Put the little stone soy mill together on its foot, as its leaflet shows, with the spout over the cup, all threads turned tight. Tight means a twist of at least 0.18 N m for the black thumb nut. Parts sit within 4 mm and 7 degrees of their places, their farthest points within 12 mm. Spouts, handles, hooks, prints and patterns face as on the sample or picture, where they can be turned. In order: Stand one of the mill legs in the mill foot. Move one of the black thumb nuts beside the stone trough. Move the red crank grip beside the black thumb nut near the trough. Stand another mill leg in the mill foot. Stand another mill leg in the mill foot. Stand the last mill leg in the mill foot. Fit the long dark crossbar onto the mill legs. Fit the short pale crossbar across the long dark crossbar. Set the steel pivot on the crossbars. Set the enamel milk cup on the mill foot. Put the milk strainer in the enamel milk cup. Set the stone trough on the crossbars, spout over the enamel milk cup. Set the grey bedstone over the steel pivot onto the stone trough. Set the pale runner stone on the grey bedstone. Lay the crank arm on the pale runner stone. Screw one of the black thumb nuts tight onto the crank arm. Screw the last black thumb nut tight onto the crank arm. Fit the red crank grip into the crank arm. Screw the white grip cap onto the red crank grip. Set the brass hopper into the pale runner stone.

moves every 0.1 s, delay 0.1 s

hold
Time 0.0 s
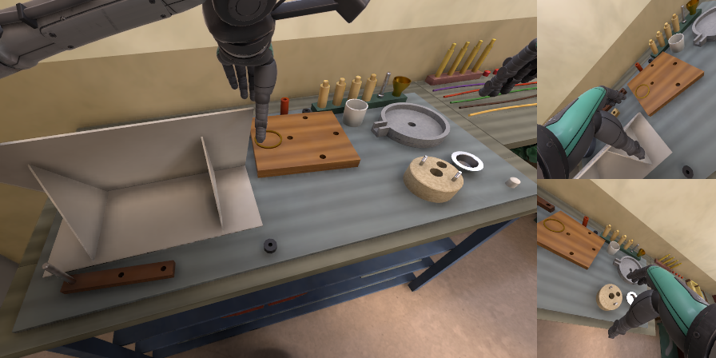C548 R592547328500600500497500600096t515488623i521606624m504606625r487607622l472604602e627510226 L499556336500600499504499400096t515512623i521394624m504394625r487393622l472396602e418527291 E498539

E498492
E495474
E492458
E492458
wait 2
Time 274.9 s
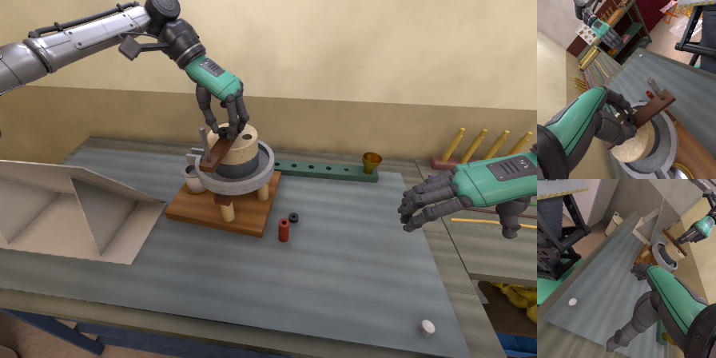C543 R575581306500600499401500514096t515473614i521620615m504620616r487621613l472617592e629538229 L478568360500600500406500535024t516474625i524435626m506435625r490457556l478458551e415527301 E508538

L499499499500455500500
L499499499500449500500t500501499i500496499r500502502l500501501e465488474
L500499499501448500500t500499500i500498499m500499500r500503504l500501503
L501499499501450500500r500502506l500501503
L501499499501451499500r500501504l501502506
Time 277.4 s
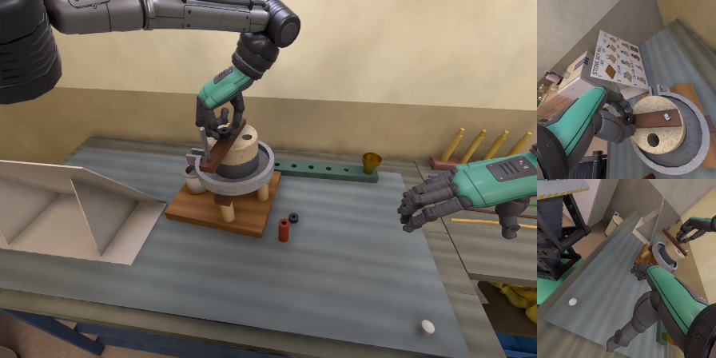C543 R575581306500600499401500514096t515473614i521620615m504620616r487621613l472617592e630538229 L478568360500600499599501514020t515470625i524435625m506435625r490460563l479461557e445509303 E508538

hold
Lr500500497l500500498
L499499500500509500500l500500498
L499499500500523500500e486489495
L498499500500537500500r499499498l500499498
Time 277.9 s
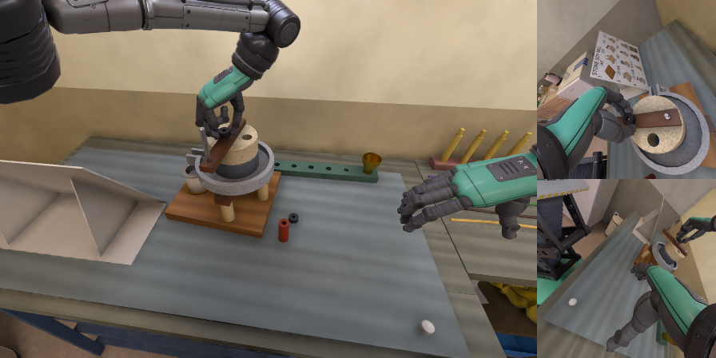C543 R575581306500600499401500514096t515473614i521620615m504620616r487621613l472617592e629538229 L478568360500600499600501510020t515470625i524435625m506436625r491460559l479460554e444508303 E508538

L498499500500548500500e464483487
L498499500500553500500
L499499500500555500500t500489497r500499499l500499499
L499499501500555500500t499488497i499505499e452498482
L499499501500555500500t499487496m500505498r500499499
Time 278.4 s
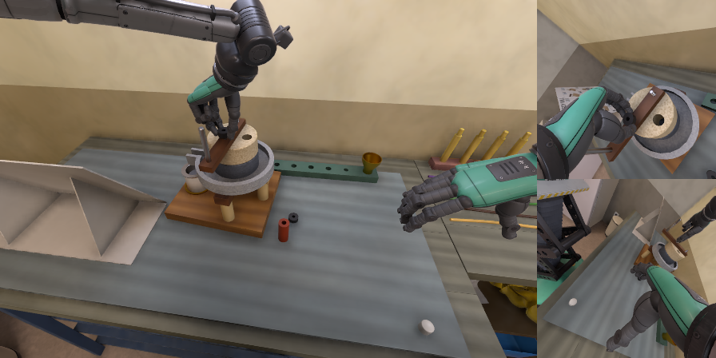C543 R575581306500600499401500514096t515473614i521620615m504620616r487621613l472617592e629538229 L477568360499600499574500432020t516471625i524436625m506436625r490459557l478459552e426502297 E508538

L500498500500555499500r500499499
L500499501500555499500e456516480
L500499501500554499500r500499499
L500498500500552499500
L500499501500549499500
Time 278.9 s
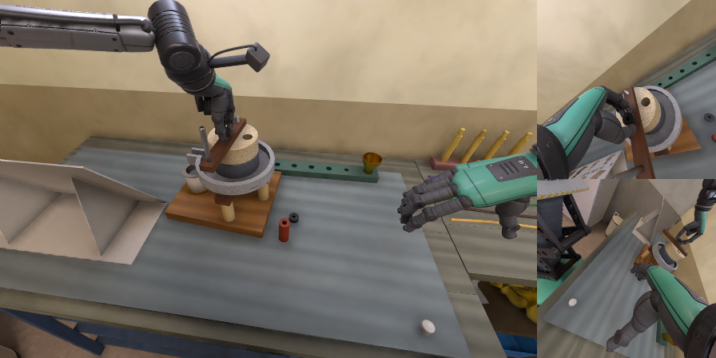C543 R575580306500600499401500514096t515473614i521620615m504620616r487621613l472617592e630538229 L478568360499600499484498401020t515470624i523436626m506436625r490458556l478459551e404508288 E508538

L500499501501547499500
L500499501501547500500e496526506
L500499501500549500500e504531514
L500499501499552500500
L500499500499554500500
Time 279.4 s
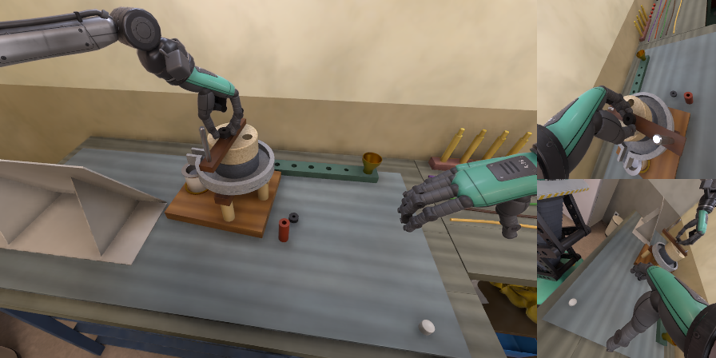C543 R575580306500600499401500514096t515473614i521620615m504620616r487621613l472617592e630538229 L477568360499600499414499449020t515470624i523436626m506436625r490457556l478459551e399521289 E508538

L500499500500554500500t499491498i500504499m500504499e535509527
L501500499500547499500t500497500i500502500m500501500
L501499499500536500500t500501500i499500500m500499500
L500500498499520501500t500502500i499499500m500498500
L500500499499505501500t500502500i500498500m500498500
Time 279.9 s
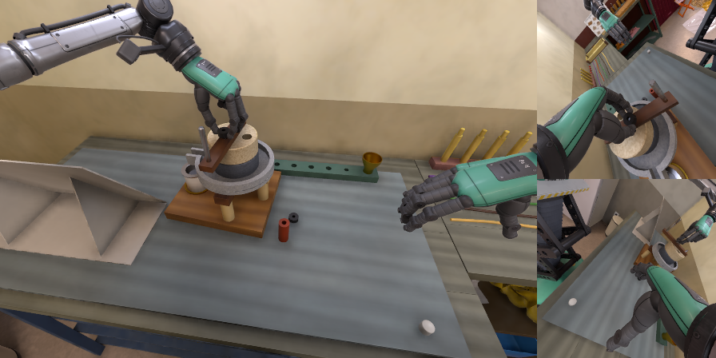C543 R575580306500600499401500514096t515473614i521620615m504620616r487621613l472617592e630538229 L477568360500600500405500532021t515471625i524434626m506436625r490457556l478459551e414527300 E508538

L499500499500488500500t500502500i500497500m500497500
L499500499500474500500t500504500i500496500m500497500e475495486
L499499499500460500500
L500499500501450500500t500502500m500498500r500501502l500501502
L500500499501447500500i501500500r500501503l501503503e469488475
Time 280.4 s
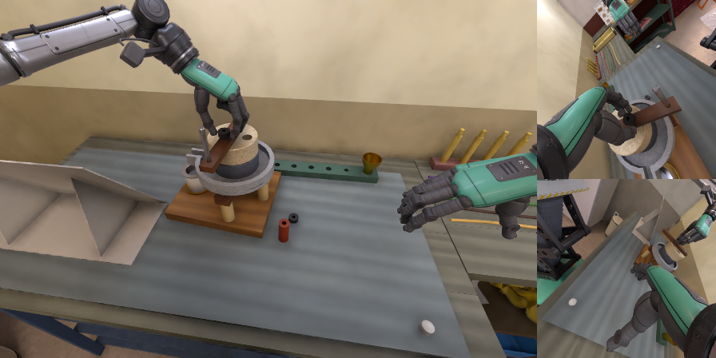C543 R575581306500600499401500514096t515473614i521620615m504620616r487621613l472617592e630538229 L477568360499600499400499504029t515475625i523430626m507432625r490457556l478459551e407526296 E508538

L501499499501449500500r500502507l500502505
L501498499501451499500r500501506l500501503
L501500499500451499500l500500502e497483492
L501499500500451499500r500500502l501500502
L501500500500450500500r500500502
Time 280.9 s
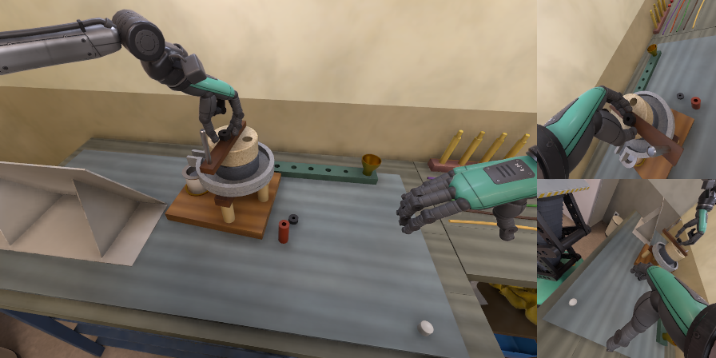C543 R575582306500600499401500514096t515473614i521620615m504620616r487621613l472617592e630539230 L477569360499600499430499429031t515476625i524430626m507431625r490460563l478461556e398519287 E508538

L501498501500449500500r500500502e522479511
L500499500500446501500r500500502l500500502
L500499500500444501500
L500500501500444501500e545487522
L500501501500444501500
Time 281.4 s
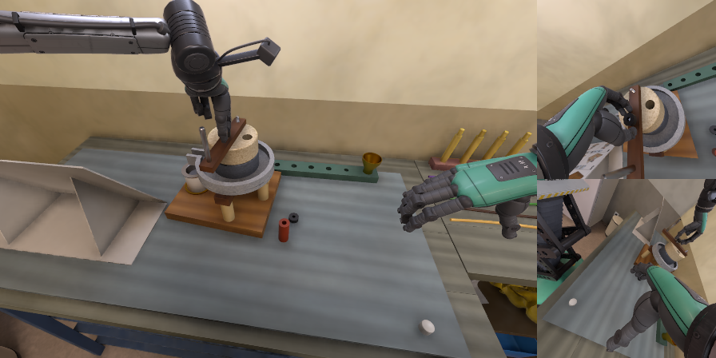C543 R575581306500600499401500514096t515473614i521620615m504620616r487621613l472617592e630538230 L477568360500600499525499403031t515476625i524430626m507431625r490459566l479461559e410509293 E508538

L500500500500444501500e550496520
L500500499499444501500t500495500i500507500m500505500
L500500498499444501500t500494500e550504515
L501501498499447500500t500494500i500508499m500505500e547504511
L501500499499456500500t501500499i500508499m500505500e540501506
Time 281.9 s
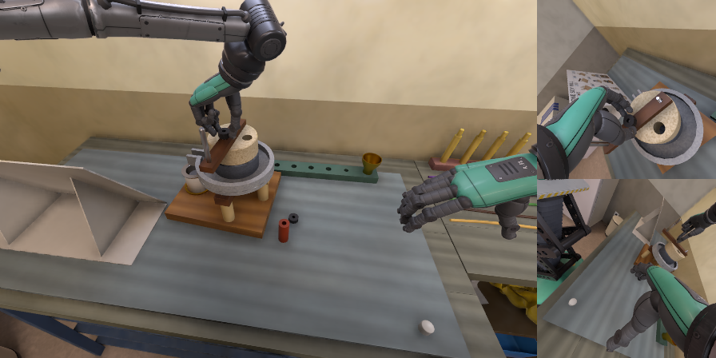C543 R575581306500600499401500514096t515473614i521620615m504620616r487621613l472617592e630538230 L477568360500600500595500469024t514474625i524435626m507434625r490459566l479461559e434508302 E508538

L500500500499468500500i500503499m500505500e529501503
L500500499499483500500t502495499m500501499
Lt500489498i499502499m500502498r500500499l500500499
Lt500485497i499504499m499504497r500500497l501500497
Lm499506498
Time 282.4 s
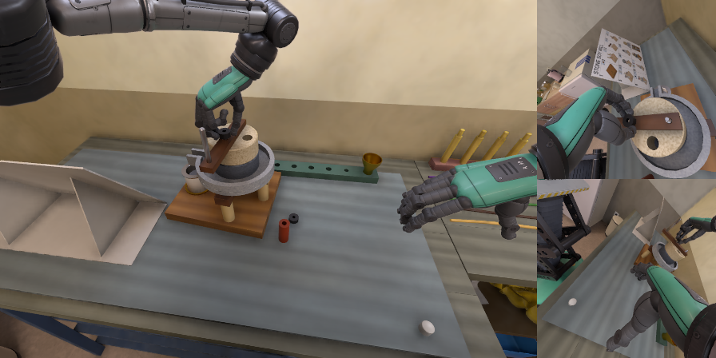C543 R575581306500600499401500514096t515473614i521620615m504620616r487621613l472617592e630538229 L477569360500600499599501517020t515472624i524439625m507436625r490459566l479461559e446509304 E508538

Li499506498r500500497
Lr500500497l501499498
Ll500500498
Lr500500497l500500498
L500500499500505500500t499488497r500500497l500500498
L499500499500518500500
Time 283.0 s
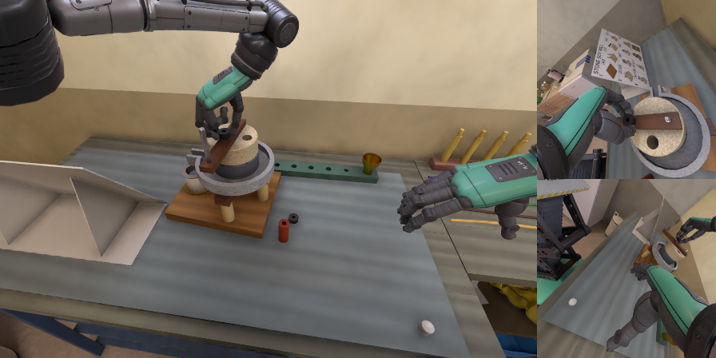C543 R575581306500600499401500514096t515473614i521620615m504620616r487621613l472617592e630538229 L477569360499600499599501517019t515471624i525439625m506436625r490460561l479461555e446509304 E508538

L499499499500532500500r500499497l500499498
L499499499500544500500e468484489
L499500499499552500500
L499499499499556500500t498488497i499505499r499499499l500499499e456489484
L499499499500557500500
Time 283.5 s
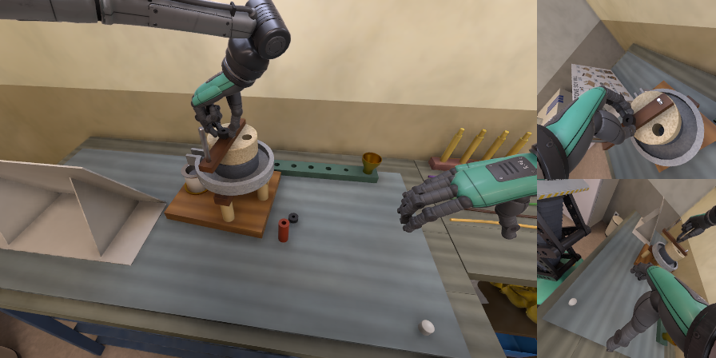C543 R575581306500600499401500514096t515473614i521620615m504620616r487621613l472617592e629538229 L477568360499600499591500458019t515471624i524439625m506437625r491459557l479460552e433503300 E508538

L499499499500556500500e450502481
L499499499500556500500r500499499l500499499
L499499499500556500500e453513479
L498499499500555499500
L498499499500553499500
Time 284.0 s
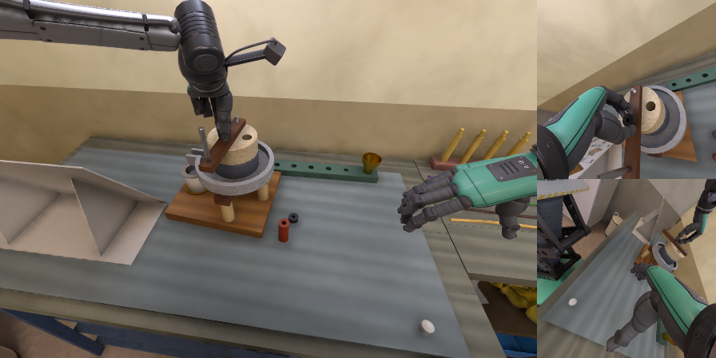C543 R575581306500600499401500514096t515473614i521620615m504620616r487621613l472617592e629538229 L478569360499600499523499403019t514471625i525439626m506436625r490458556l478458551e409505290 E508538

L498499500501550499500e476520489
L498499501501548500500
L498499501500547500500
L499499501500548499500e497535510
L498499502500549499500e506540516
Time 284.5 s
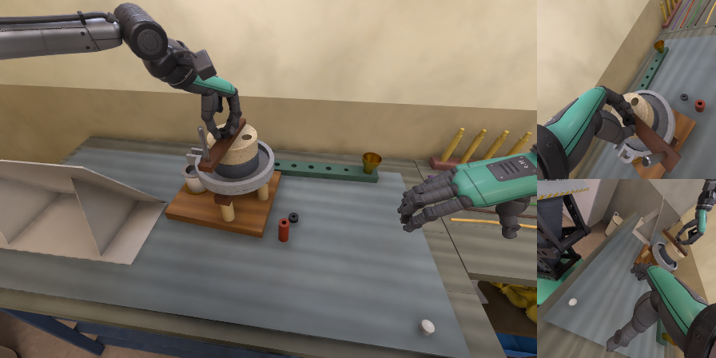C543 R575580306500600499401500514096t515473614i521620615m504620616r487621613l472617592e630538229 L477568360498600499431498428018t514471624i525439626m506436626r490457556l478458550e399515287 E508538

L497500502500551499500
L499500501500554499500t497488497m500507497
L500499502500552499500t498494498i499503499m500504498
L500500502499544499500t500499500i500501500m500501500e539503524
L500500501499531500500t500501500i500499500m500499500
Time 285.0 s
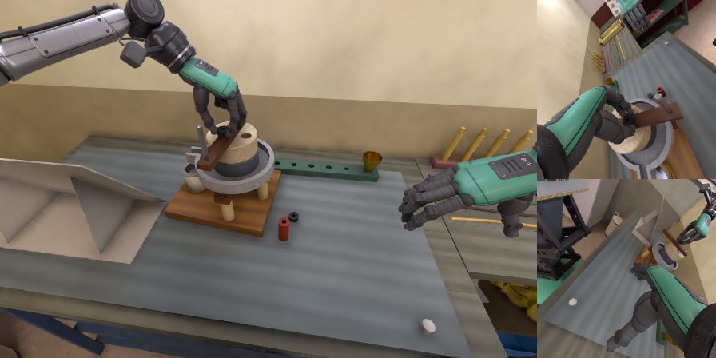C543 R575580306500600499401500514096t515473614i521620615m504620616r487621613l472617592e630538229 L477567359499600500401499511019t514471625i525439626m506436625r490457556l478458550e408528297 E508538

L500500501500515500500t500502500i500498500m500498500
L500500500500498500500t499502500i500498500m500497500
L500499500500482500500t499502500i500497500m500497500
L499499500500467500500t500504500i500493500m500496500r500502502l500501501
L499499500501455500500t500503500i499494500r500502506l501502505e463493476
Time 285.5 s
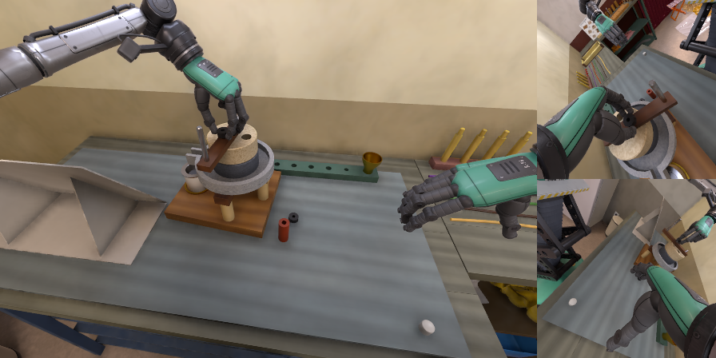C543 R575580306500600499401500514096t515473614i521620615m504620616r487621613l472617592e629538229 L477568360499600499404500527025t514474625i525436626m506433626r490457556l478458550e413528300 E508538

L499499499501448500500t501501500r500500505l500502504
L500499499501447499500r500501504l501502506
L501499499501449499500r500500502
L501499499500451500500r500500502l501500504e491484488
L501499500500451500500i500501500r500500502l500500502
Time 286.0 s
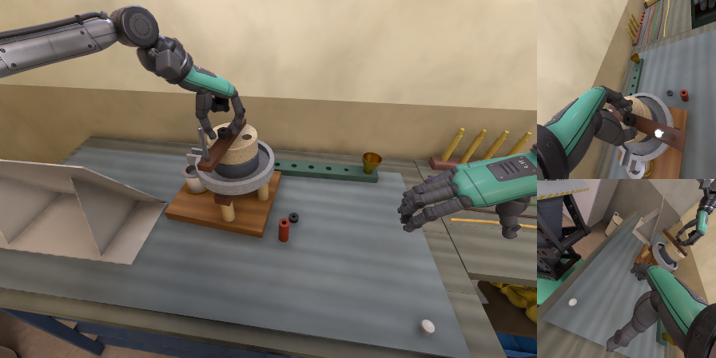C543 R575580306500600499401500514096t515473614i521620615m504620616r487621613l472617592e630538229 L477568360499600499418499443031t515476625i524430626m506430626r490460562l479461557e398524288 E508538

L501500500500449500500r500500502
L501499500501447500500r500500502l500500501e516482509
L500499500501445500500r500500502
L500499500500444500500e535482520
L500501501499443501500
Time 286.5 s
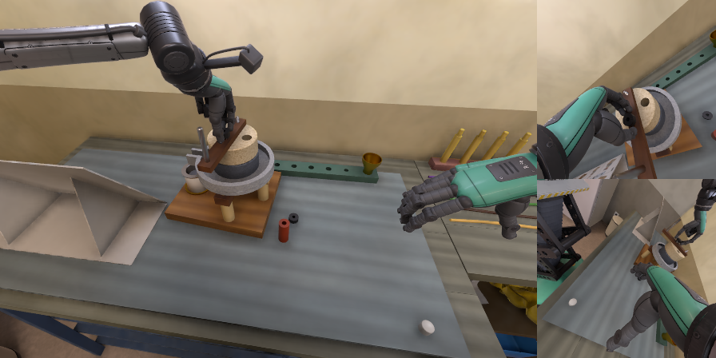C543 R575581306500600499401500514096t515473614i521620615m504620616r487621613l472617592e630538229 L477569360500600499487499401031t515476625i524431626m506430626r490459565l478461559e403516290 E508538

L500500501500443501500
L500500500500443501500e549494521
L500501499499443501500t500496500i500504500m500502500e551493517
L500500499499443501500t500493500i500507500m500505500e554491513
L500500498499444501500i500507500m500505500e553491508
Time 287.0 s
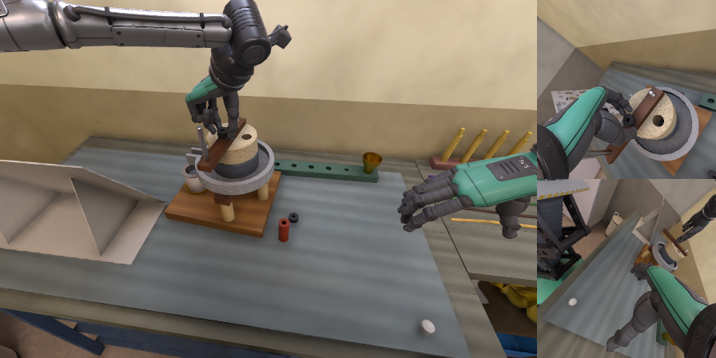C543 R575581306500600499401500514096t515473614i521620615m504620616r487621613l472617592e630538229 L477569360500600500584500445030t515476625i524432626m506431625r490459566l479461560e426511301 E508538

L501500499499451501500t500498500i500507500m500505500e547493503
L501499500499461500500i500502499m500505500
L500498500500476500500t501500499m500505500
Lt501494498i499506498m500502498
Lt501489498i499508499m500503498r500500498l500500498
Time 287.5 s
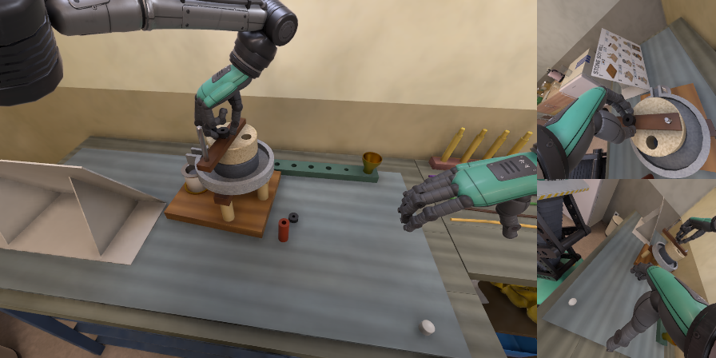C543 R575580306500600499401500514096t515473614i521620615m504620616r487621613l472617592e629538229 L477568360499600499598501519021t514473625i525437626m506436626r490459566l479461560e446509304 E508538

Lt502487497i499507499r500500497l501500497
hold
Li498507498m500503499r500500497l501499497
L500500499r500500497
hold
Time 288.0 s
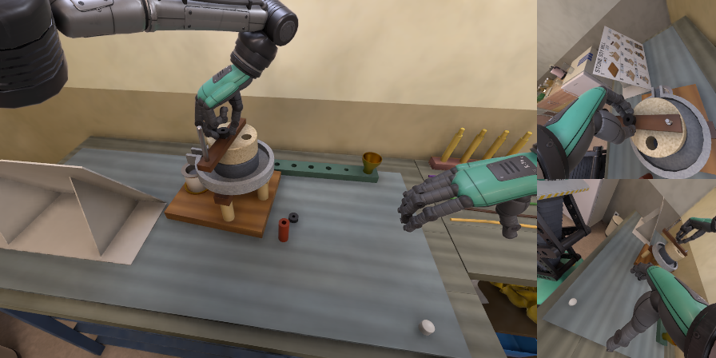C543 R575580306500600499401500514096t515473614i521620615m504620616r487621613l472617592e630538229 L477568360499600499598501521019t514471625i525437627m506437625r490459562l479461556e446510304 E508538

Lt501490498r500500497l500500498
L500500500500511500500e494493497
L499500500500525500500
L499500500500539499500i499508498r500499498l500499498
L499500500500549499500e463484488
L499500500500554500500t501489497
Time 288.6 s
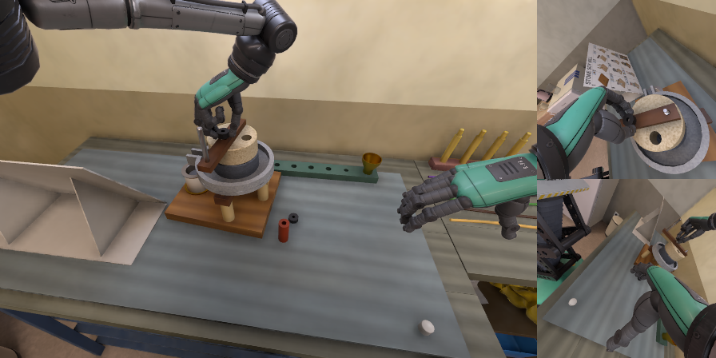C543 R575581306500600499401500514096t515473614i521620615m504620616r487621613l472617592e629538229 L477569360499600499600501497019t515471625i524437626m506437625r490460559l479460553e440506302 E508538

L500500500500556500500t501487497m500503499r499499499l500499499e456490483
L500499500499556500500t501486496i498508497m500504498
L500499500500556500500t501485496i498509497r499499499
L500499500500556500500r500499499e452511480
L500499500500556499500t501486496
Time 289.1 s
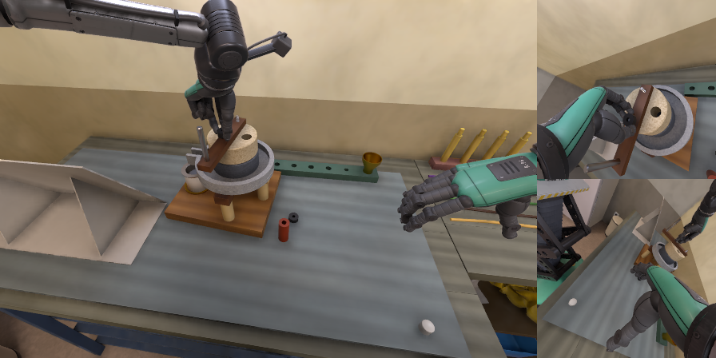C543 R575580306500600499401500514096t515473614i521620615m504620616r487621613l472617592e630538229 L477568360499600499543499410019t514471625i525438626m506438625r490458557l478458551e416503293 E508538

L500499500500553499500
L499499500500550499500e473518487
L499499500500548500500
L499499500500546500500
L499499501499545499500e494528505
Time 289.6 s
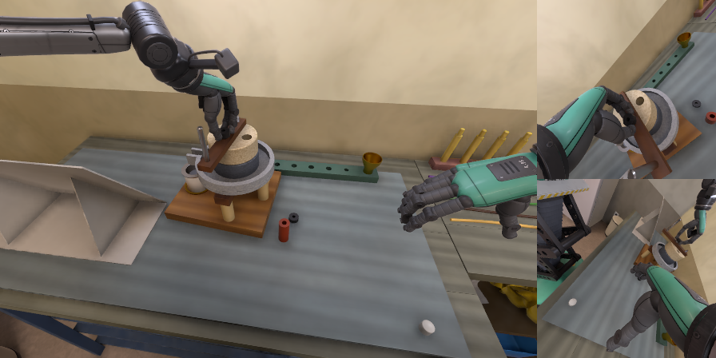C543 R575580306500600499401500514096t515473614i521620615m504620616r487621613l472617592e630538229 L477569360498600499452499413019t514471625i525438626m506437625r490457556l478458551e400512286 E508538

Re500501499 L499499501499547499500e501537513
L499500501499549499500e511534518
L499500501499552500500
L499500500499554500500t501489497i498509498m500503499
L500500500498549499500t500495499i499504499m500502500
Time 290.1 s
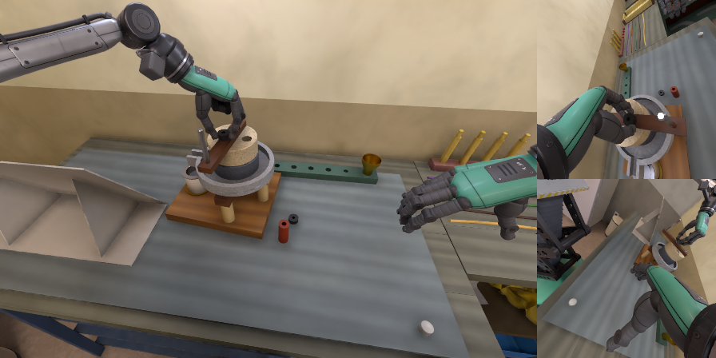C543 R575581306500600499401500514096t515473614i521620615m504620616r487621613l472617592e630539230 L477569360499600500404499471019t515471625i525437626m506437625r490457556l478458551e403527293 E508538

L500500500498540500500t500501500i500500499m500500499
L500500500499524500500t499501500i500499500m500499500
Lt499502500i500499500m500498500
L499500499499491500500t499503500i500499500m500497500
L499500499499476500500t500505500i499496499m500495500r500500501e478497489
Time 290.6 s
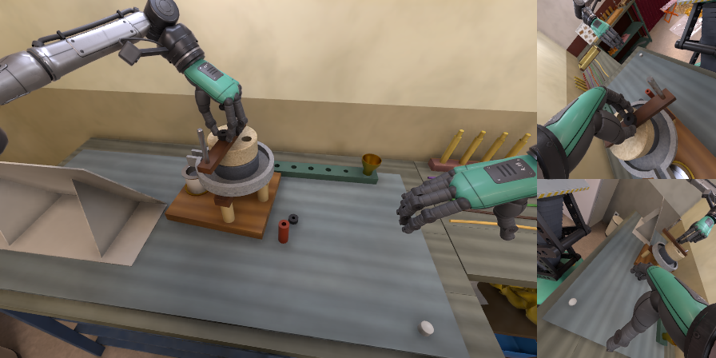C543 R575582306500600499401500514096t515473614i521620615m504620616r487621613l472617592e629539229 L477569361500600500407500538022t515472625i525434627m506436625r490457556l478458551e416530301 E508538

L499499499500461500500t500504500i499494499r500502503l500500503
L500499499500451500500t500502500i499496499r500502506l501502505
L500498499500448500500i499499500r500501504l500501503e468490475
L500499499500449499500l501502505
L501499499501451499500i500501500r500500502
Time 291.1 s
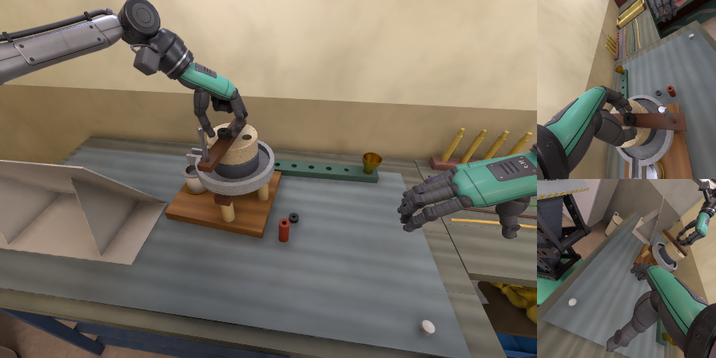C543 R575580306500600499401500514096t515473614i521620615m504620616r487621613l472617592e630538229 L477569360498600499405498469031t515476625i524429626m506431625r490459561l478460555e401526291 E508538

L502499499501452499500e494482490
L501499500500451500500r500500502l500500502
L501499500500448500500r500500502
L501500500500446500500r500500502
L500500501500445500500r500500502e529484518
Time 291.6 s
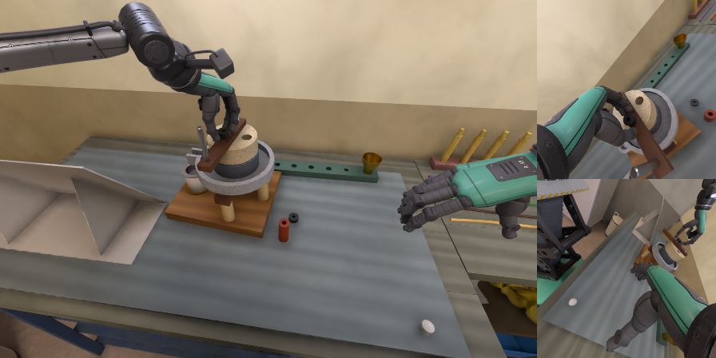C543 R575581306500600499401500514096t515473614i521620615m504620616r487621613l472617592e630539229 L477569360499600499465499406031t515476625i524431626m506431625r490459564l479461559e399518288 E508538

L500499501500444501500
L500500501500443501500e544486523
L500500500500443501500
L500500500499443501500e551495521
L500501499499443501500t500495500i500504500m500503500e553495517
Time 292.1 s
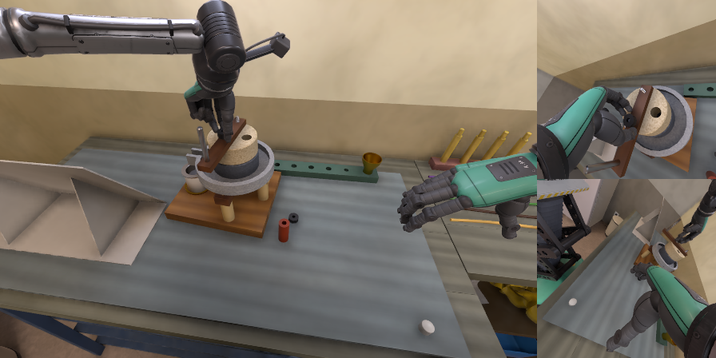C543 R575581306500600499401500514096t515473614i521620615m504620616r487621613l472617592e630539229 L477569360500600500560500420031t515476625i524431626m506431625r490459565l479461560e417512298 E508538

L500501498499443501500t500494500i500506500m500504500e554492512
L501500499499445500500t500494500i500506500m500504501e551493507
L501498499500453500500t501499499i500506499m500504500e544496505
L500499499500464500500i500506500m500505500
L500499499499480500500i500501500m500506500e516504502
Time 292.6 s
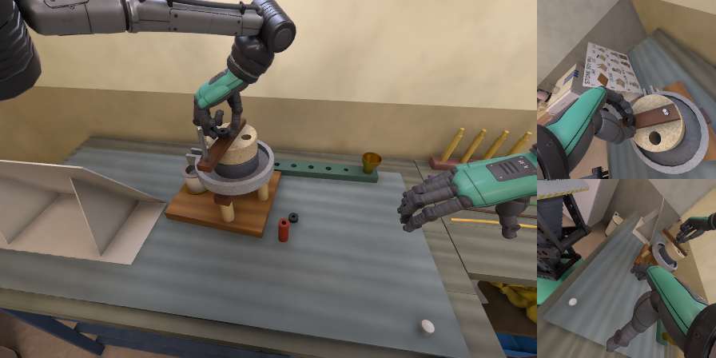C543 R575581306500600499401500514096t515473614i521620615m504620616r487621613l472617592e629539229 L477569360500600500600500504022t514473625i524437626m506435626r490459565l479461560e442508303 E508538

Lt501496499m500502499
L501500499t501491499i499501499m500502498r500500499l500500499
Lt501488497i499504498m500503497r500500497l501500497
Lt500491498
Lr500500497
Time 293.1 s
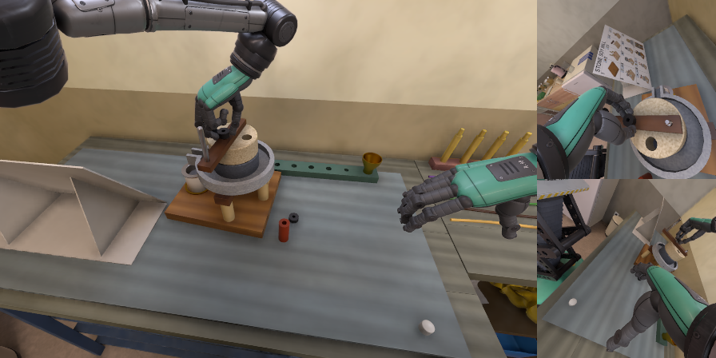C543 R575581306500600499401500514096t515473614i521620615m504620616r487621613l472617592e630539229 L477569360500600499598501522020t515471624i524438625m506436625r490459564l479461559e446510304 E508538

Lm500505499r500500497l500500498
Lt500493499l500500498
L500499499500503500500
L499500500500515500500r500500497l501499498
L499500500500529500500
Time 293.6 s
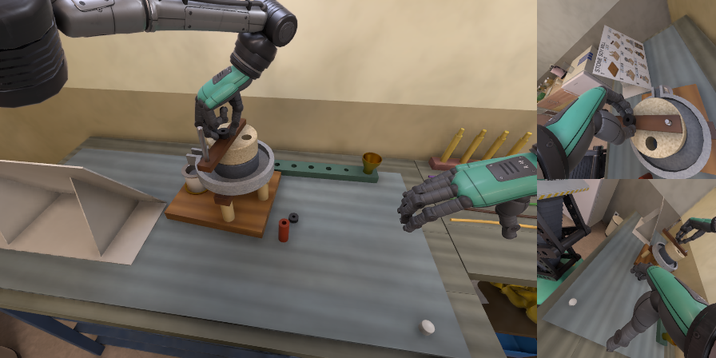C543 R575581306500600499401500514096t515473614i521620615m504620616r487621613l472617592e630539229 L477569360500600499598501521020t515471624i524438625m507436625r490459561l479461555e446509304 E508538

L499500500500543500500i499504499l500499498e471483490
L499500500500551500500t499491498r500499498l500500498
L500500500500555500500t499490497i499504499l500499498
L500500500500556500500t499489497i499505499m499505498e453493483
L500499500500556499500t499488497r499499499l500499499
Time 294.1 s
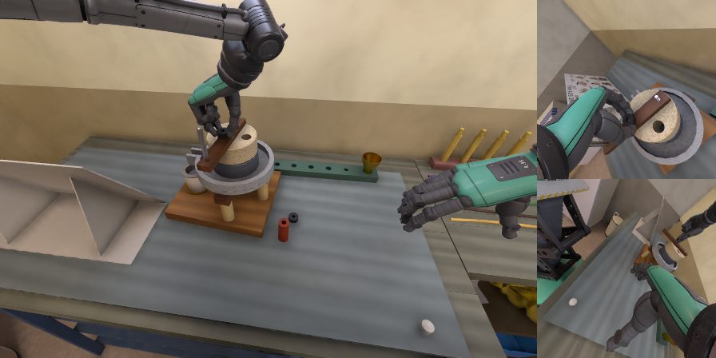C543 R575580306500600499401500514096t515473614i521620615m504620616r487621613l472617592e629539229 L477569360499600499584500446019t516471624i524438625m507437625r490459557l479459552e430503299 E508538

L499499499500556499500t499489497e451505480
L499499500500556500500r499499499
L499499500500555500500r500499499
L498500500500553499500e465519483
L498500500500550499500
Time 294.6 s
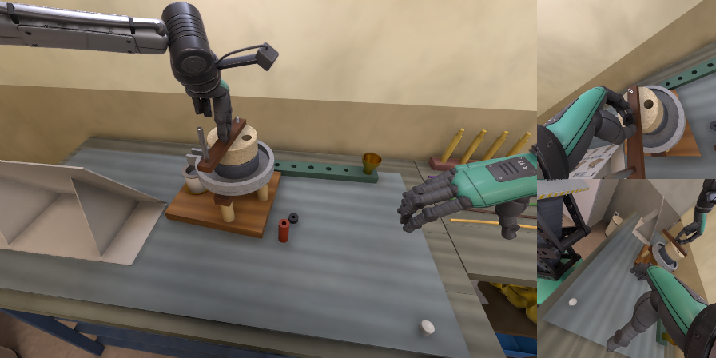C543 R575581306500600499401500514096t515473614i521620615m504620616r487621613l472617592e630539229 L477569360498600499509499400019t515471624i523438625m506437625r490458556l478458551e406507289 E508538

L498499501500547499500
L498499501500545499500
L498500501500545499500t497490497e496531508
Re500499500 L498500502499548499500e504538515
L498500502499550499500
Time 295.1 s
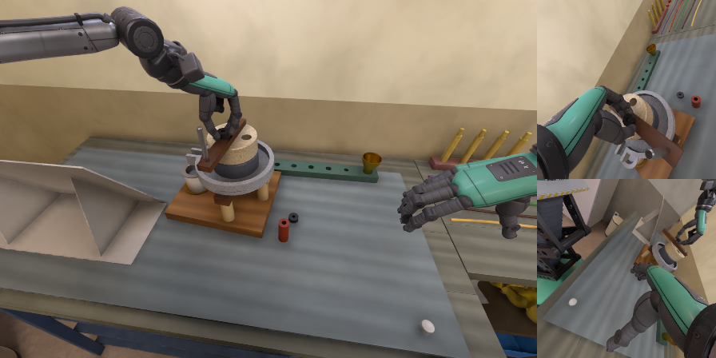C543 R575581306500600499401500514096t515473614i521620615m504620616r487621613l472617592e630539229 L477569360498600500423499436019t515471624i523438625m506436626r490457556l478458551e398518287 E508538

L498500502499553500500
L499500502499553500500t498493498i500504499m500504498
L499500502498546499500t499498500i500501500m500501500
L499500501498535499500t500501500i500499500m500499500
L499500501499519500500t500502500i499499500m500499500
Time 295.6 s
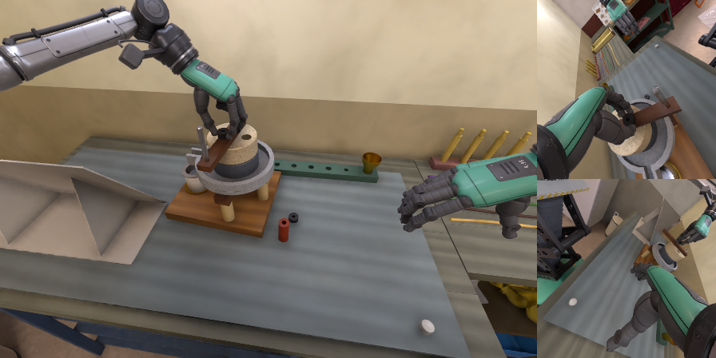C543 R575580306500600499401500514096t515473614i521620615m504620616r487621613l472617592e629538229 L477569360499600500402499522020t515471624i524437626m506436626r490457556l478458551e411528299 E508538

L500500500499503500500t500502500i499499500m500498500
L499500500499486500500t499502500i500498500m500497500
L499500500500472500500t500504500i500496500m500496500e474496485
L499500500500458500500t500503500
L500499499500449500500t500501500i500498499
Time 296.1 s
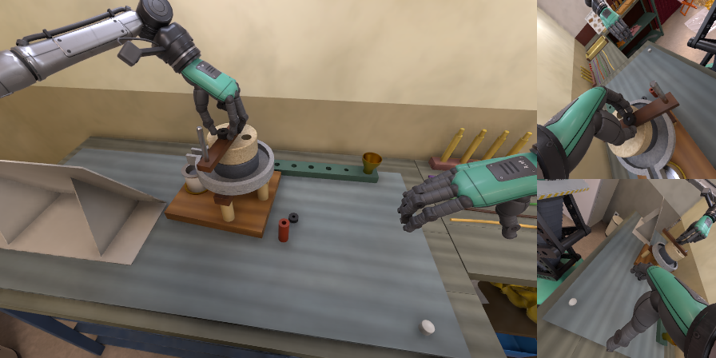C543 R575581306500600499401500514096t515473614i521620615m504620616r487621613l472617592e629538229 L477569360499600500402499518027t515474624i524433626m506432626r490457556l478458551e410529298 E508538

L500499499500448500500i500498500r500501502l500501501e470490476
L501499499501450499500i500499500r500502506l501503503
L501499499501451499500r500502506l501502505
L501499500500451499500r500502504e497483493
L501499500500450500500m501500500r500500504l500500503
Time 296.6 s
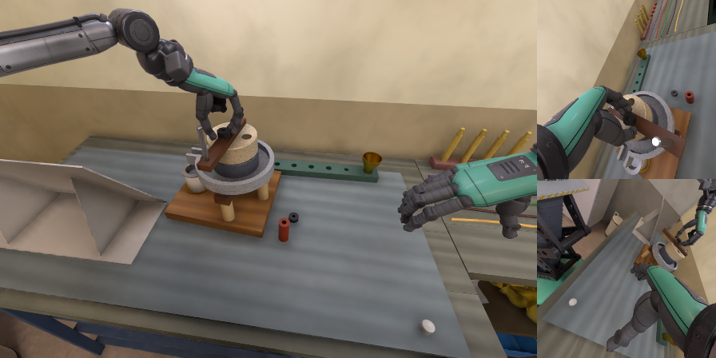C543 R575580306500600499401500514096t515473614i521620615m504620616r487621613l472617592e630538229 L477569360499600500425499434030t515475624i524430626m506431626r490459560l479461554e397523287 E508538

L501499500500448500500r500500504
L501500500500446500500l500500502e523483514
L500500501500445500500r500500502
L500500501500444501500l500500502
L500499501500443501500e546486523
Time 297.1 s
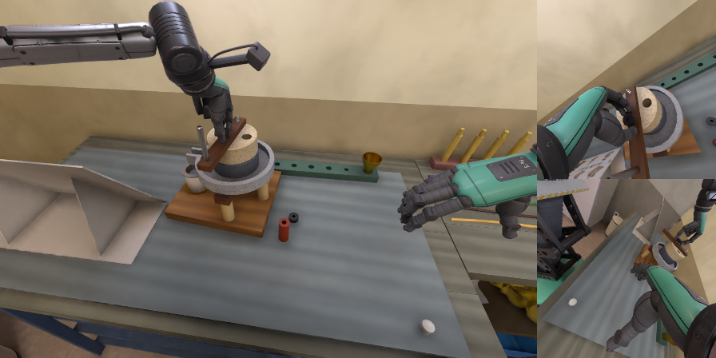C543 R575580306500600499401500514096t515473614i521620615m504620616r487621613l472617592e630538229 L477569360500600499499499400030t515475624i524430626m507431626r490460565l479461558e405514292 E508538

L500500500500442501500
L500500499499442501500
L500502498498443501500t500495500i500506500m500506500e552497516
L500501499499444501500e554490510
L500499499499447501500t499500500i500506500m500506500e551491506
